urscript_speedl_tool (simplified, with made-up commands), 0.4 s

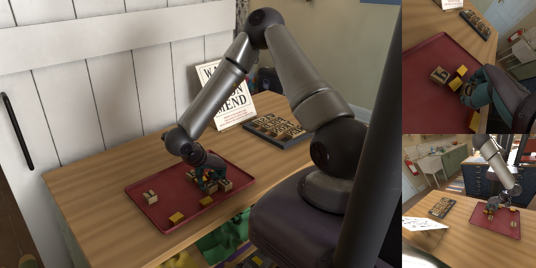R 6 607 761, 0 100 0, 75 0 66, 21, tips 15 21 125, 15 69 126, 7 44 74, -10 40 66, -21 39 59. Base. Camera 636, -2 49 87, 100 3 0

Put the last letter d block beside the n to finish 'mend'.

speedl(in_tool([0.000, -0.001, -0.031, 0.00, 0.00, 0.00]), a=5)
rq_move(245)
set_thumb([0.002, 0.029, -0.007])
set_index([0.005, -0.028, -0.007])
set_middle([0.002, 0.000, -0.012])
set_ring([0.000, -0.002, -0.013])
set_little([0.001, 0.002, -0.011])
set_base([0.000, 0.000, 0.000])
